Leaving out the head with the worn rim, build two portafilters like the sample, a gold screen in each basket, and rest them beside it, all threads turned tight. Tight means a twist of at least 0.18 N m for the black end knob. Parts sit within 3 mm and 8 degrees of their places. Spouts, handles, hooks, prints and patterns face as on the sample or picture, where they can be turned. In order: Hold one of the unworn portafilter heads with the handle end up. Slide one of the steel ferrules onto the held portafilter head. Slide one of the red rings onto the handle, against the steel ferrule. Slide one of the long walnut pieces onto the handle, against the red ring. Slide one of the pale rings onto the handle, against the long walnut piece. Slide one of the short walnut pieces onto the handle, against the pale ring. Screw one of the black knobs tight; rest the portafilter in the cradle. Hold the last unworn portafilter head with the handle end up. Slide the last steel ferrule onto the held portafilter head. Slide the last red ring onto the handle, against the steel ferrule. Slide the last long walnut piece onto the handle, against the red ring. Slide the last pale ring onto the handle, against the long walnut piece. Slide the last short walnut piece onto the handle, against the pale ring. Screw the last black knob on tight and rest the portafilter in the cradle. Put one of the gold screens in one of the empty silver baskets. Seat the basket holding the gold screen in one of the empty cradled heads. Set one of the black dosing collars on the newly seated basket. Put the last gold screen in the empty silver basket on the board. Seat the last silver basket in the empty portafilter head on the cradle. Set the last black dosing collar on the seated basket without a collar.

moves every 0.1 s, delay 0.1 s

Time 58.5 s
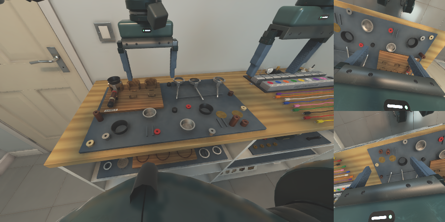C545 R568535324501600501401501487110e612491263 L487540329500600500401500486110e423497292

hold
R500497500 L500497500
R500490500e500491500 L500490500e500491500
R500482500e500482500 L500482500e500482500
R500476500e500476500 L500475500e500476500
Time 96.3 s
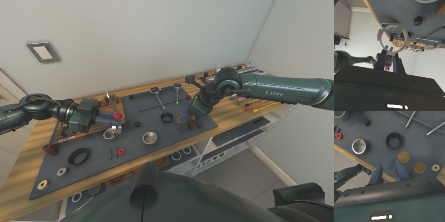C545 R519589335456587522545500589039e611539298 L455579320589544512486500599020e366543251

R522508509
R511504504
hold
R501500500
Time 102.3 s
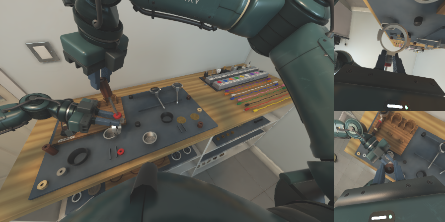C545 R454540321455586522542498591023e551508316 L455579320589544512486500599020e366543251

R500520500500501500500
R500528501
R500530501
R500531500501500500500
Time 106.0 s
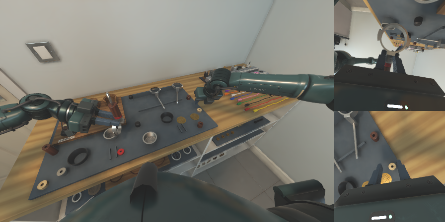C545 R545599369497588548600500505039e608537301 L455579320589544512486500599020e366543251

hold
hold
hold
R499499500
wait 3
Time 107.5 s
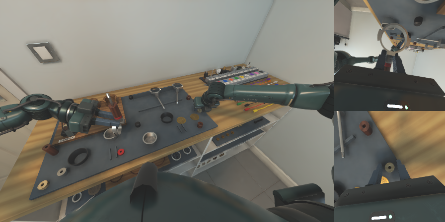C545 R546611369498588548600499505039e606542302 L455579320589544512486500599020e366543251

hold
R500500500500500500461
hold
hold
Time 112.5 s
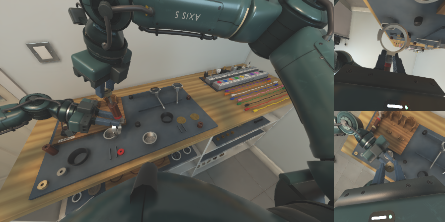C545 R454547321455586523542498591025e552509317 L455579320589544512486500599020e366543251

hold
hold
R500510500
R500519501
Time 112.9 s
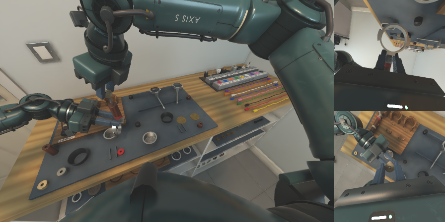C545 R454548321455586523542498591025e553509317 L455579320589544512486500599020e366543251

R501521501
R501516500501500500514
R500509500
hold
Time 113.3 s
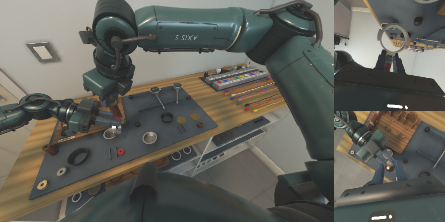C545 R454556321455586524543497590034e553513318 L455579320589544512486500599020e366543251

hold
hold
hold
R512499494
R524499490
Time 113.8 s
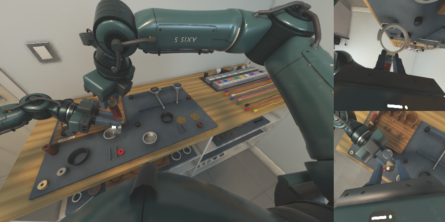C545 R454556321455586524542497590039e553513318 L455579320589544512486500599020e366543251

R538503492500501500500
R545510498499502499500
R547518508499503499500e547512496
R545524516499503499500e546515494
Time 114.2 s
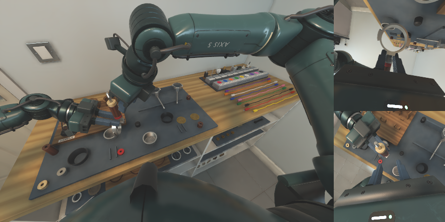C545 R468557318455586525544497590039e566514318 L455579320589544512486500599020e366543251

R544526520499503499500e546519492
R544526520499504500500e543522489
R544527520499504500500e543520485
R544527519499504500500
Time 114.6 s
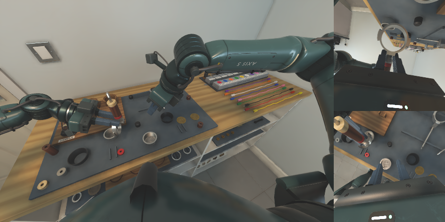C545 R489569326457587526549498587039e585522314 L455579320589544512486500599020e366543251

R545527518499504499500
R545526516499504499500
R545526515499503499500
R546527514499503500500
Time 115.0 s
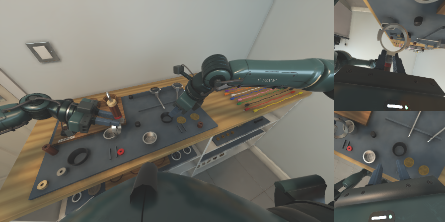C545 R508580333459587527553499585039e602530305 L455579320589544512486500599020e366543251

R546527512500504500500
R546526511500504500500e528509468
R543524509499504499500
R540521509499503499500
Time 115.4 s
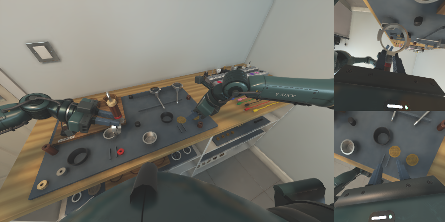C545 R528591338461587528558500582039e615536292 L455578320589544512486500599020e366543251

R531517506499502500500
R522512504500502500500
R510506501
R503502500
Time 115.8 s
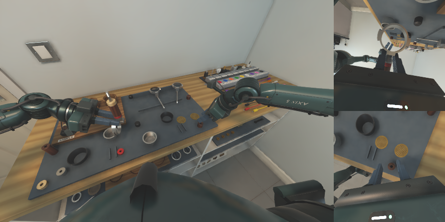C545 R539597340462588528560500580039e621539283 L455578320589544512486500599020e366543251

R500500500
hold
R500501500
R499509501
R498517501
R499521501
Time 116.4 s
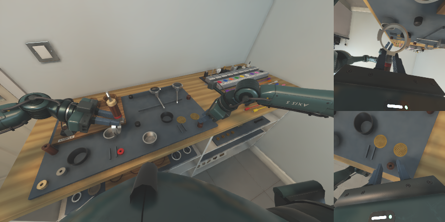C545 R540599340462588529560500580039e622539283 L455578320589544512486500599020e366543251

R500519501
R500516500
R500511500
R500506499
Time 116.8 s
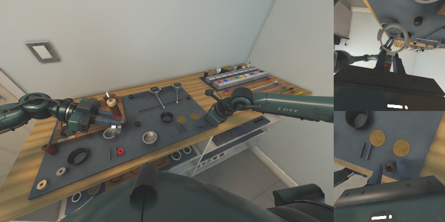C545 R539607341462588529560500580039e621541285 L455578320589544512486500599020e366543251

R500502500
hold
R500500500500501500461
hold
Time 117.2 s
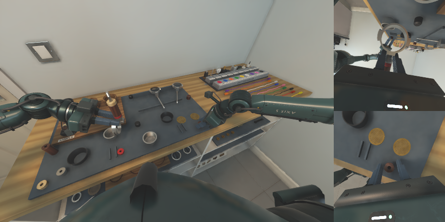C545 R539609341462588529560500580039e621542285 L455578320589544512486500599020e366543251

hold
hold
hold
hold
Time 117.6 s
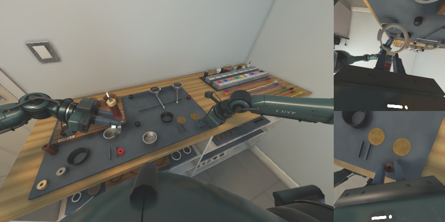C545 R539609341462588529561500579025e621542285 L455578320589544512486500599020e366543251

R499488500
R496475499500499500500
R485465497500498500500
R474462494501498500500e490485514
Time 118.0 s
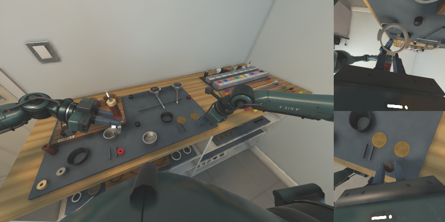C545 R538602340462588529560500580025e621541285 L455578320589544512486500599020e366543251

R465462493501497500500e485484522
R461464492501497500500
R459466491500496501500
R459466490500496501500
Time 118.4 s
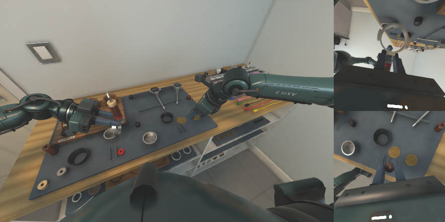C545 R523587338461588528557499582025e615536293 L455579320589544512486500599020e366543251

R460466489500497500500
R460466488501497500500
R460466487501496501500e469477521
R460466486501496501500
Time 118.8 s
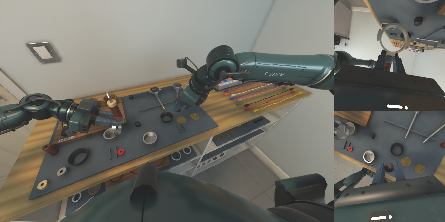C545 R506573333459587527553499585025e604529304 L455579320589544512486500599020e366543251

R461465485501497500500
R461466484500497500500
R461466485500497501500
R461466485501496501500
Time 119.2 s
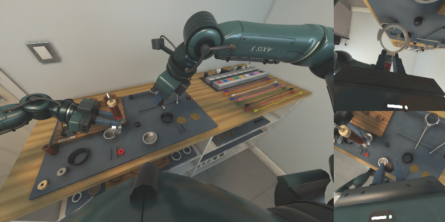C545 R491560328458587526549498587025e589519311 L455579320589544512486500599020e366543251

R461467485501496500500
R460469485501497500500e460475502
R459474486501497501500
R461480488501497501500
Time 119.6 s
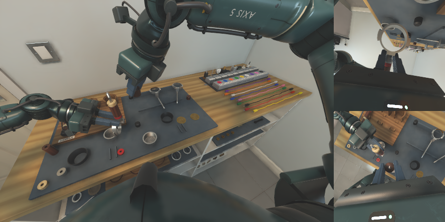C545 R472545321456586524545497589025e573509314 L455579320589544512486500599020e366543251

R469488491
R478493494500499501500
R489497497
hold
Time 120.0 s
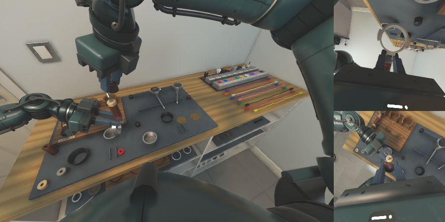C545 R461540318455586524542497591025e559504314 L455579320589544512486500599020e366543251

R500500501
hold
R499500501
R492501503500500499500
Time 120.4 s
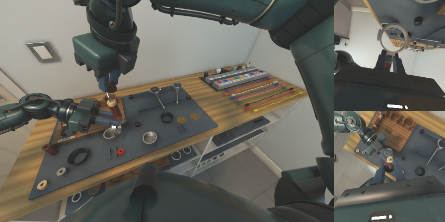C545 R460540318454586524542498591025e559504314 L455579320589544512486500599020e366543251

R485502507499500499500
R484504507
R488506505
R494507503
